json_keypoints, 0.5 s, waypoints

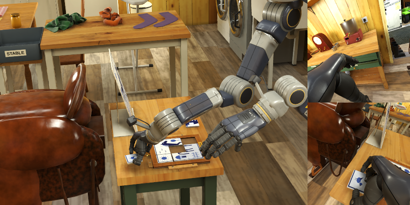R 645 -219 35, 41 -6 -91, -15 -99 0, 29, tips 16 17 107, 16 78 108, 7 44 67, -10 41 60, -21 40 55. L 512 150 235, 30 -26 -92, -95 -13 -28, 96, tips 15 12 123, 21 -106 124, 4 -106 125, -13 -107 122, -28 -104 102. Base. Camera 1104 1203 931, -33 -85 -42, -93 38 -4
{"right": {"points": [595.8, -211.1, 144.4, 649.1, -194.5, 35.4, 641.5, -243.1, 35.4], "thumb": [15.9, 16.7, 107.3], "index": [16.1, 77.7, 107.5], "middle": [6.5, 44.0, 66.8], "ring": [-9.5, 41.0, 60.1], "little": [-21.1, 40.4, 54.5]}, "left": {"points": [475.7, 181.5, 344.9, 456.7, 142.9, 218.7, 567.1, 157.8, 250.9], "thumb": [15.0, 12.0, 123.1], "index": [21.1, -105.6, 124.2], "middle": [4.0, -106.2, 125.3], "ring": [-12.5, -106.9, 121.5], "little": [-28.1, -104.4, 102.2]}, "base": [0.0, 0.0, 0.000]}

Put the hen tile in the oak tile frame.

{"right": {"points": [566.3, -239.2, 161.2, 612.3, -212.0, 52.4, 619.5, -245.4, 52.4], "thumb": [15.9, 23.7, 105.3], "index": [16.3, 70.6, 106.4], "middle": [6.5, 45.1, 63.4], "ring": [-10.1, 42.7, 55.8], "little": [-21.5, 41.4, 50.8]}, "left": {"points": [475.0, 181.4, 345.0, 456.0, 142.7, 218.9, 566.4, 157.6, 251.0]}, "base": [-0.1, 0.0, 0.000]}
